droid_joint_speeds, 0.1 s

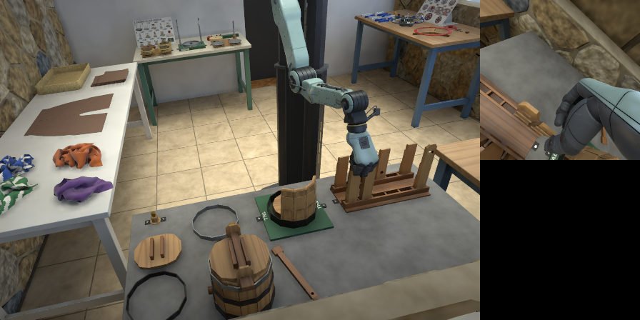R joints -57 23 79 -2 -82 6, 391 497 194, -18 -22 -96, 61 74 -29, 17, tips 19 7 148, 26 41 126, 7 46 126, -13 48 80. Torso joints 830. Base. Camera 1407 756 935, -65 -52 -56, -58 81 -8

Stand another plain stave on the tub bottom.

[-0.06, -0.05, -0.24, -0.09, 0.29, 0.22, 0.85, 0.000, 0.000, 0.000, 0.000, 0.000, 0.000, 0.000, 0.000, 0.000, 0.000, 0.000, 0.000, 0.000, 0.000, 0.000, 0.00]
